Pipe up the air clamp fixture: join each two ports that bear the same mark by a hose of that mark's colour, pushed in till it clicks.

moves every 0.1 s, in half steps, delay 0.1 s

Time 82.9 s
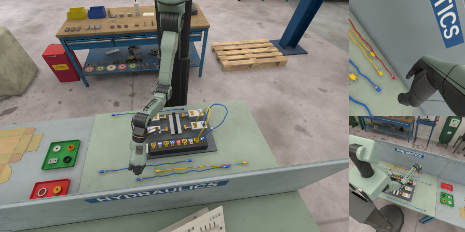C552 R448716328455588489519498402032t519521649i520592650m508552589r486549580e482685445

R491610492493504528500
R495586493495502519500
R501562498497500510500
R502536501496500505500
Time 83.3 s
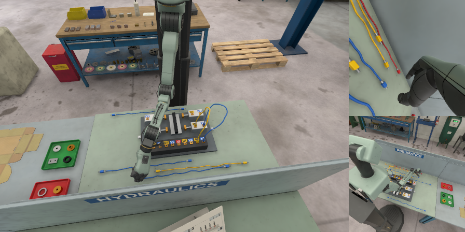C552 R445734327442580488517497401032t520521649i520592650m508552589r486549580e485687448

R502516501
hold
hold
hold
hold
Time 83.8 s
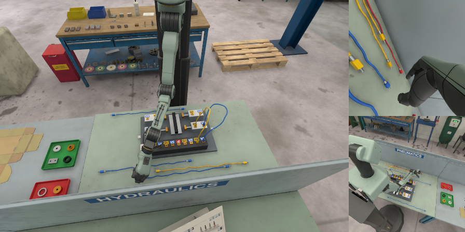C552 R445736327441580487517496402032t520521649i520592650m508552589r486549580e485688448

R502528501t500503500i500497500
R503556503500502500500t500507500i500493500
R503564503t500510500i500490500
R503554500500502500500t500511500i501489500
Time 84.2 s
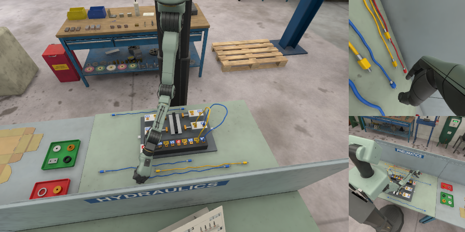C552 R446744327441580487516496401026t520525649i520588650m508552589r486549580e485688448

R503544500t500511500i501489500
R502532501t500511500i501489500
R502522501t500505500i500496500
R500512500t501511496i502487496m500500499r500500499
